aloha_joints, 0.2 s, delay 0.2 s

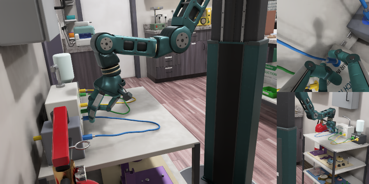R joints 17 27 74 3 -111 11, 559 -153 40, 44 -22 -87, 77 -41 50, 35, tips 0 30 107, 20 12 152, -21 12 152. Torso joints 752. Base. Camera 897 447 350, -63 -70 -33, -73 68 -7
[0.293, 0.473, 1.296, 0.046, -1.942, 0.201, 0.24, 0.000, 0.030, 0.107, 0.020, 0.012, 0.152, -0.021, 0.012, 0.152, 0.752, 0.000, 0.000, 0.000]

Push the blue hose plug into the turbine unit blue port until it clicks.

[0.293, 0.473, 1.296, 0.046, -1.944, 0.201, 0.10, 0.000, 0.030, 0.106, 0.004, 0.003, 0.144, -0.005, 0.003, 0.144, 0.752, 0.000, 0.000, 0.000]
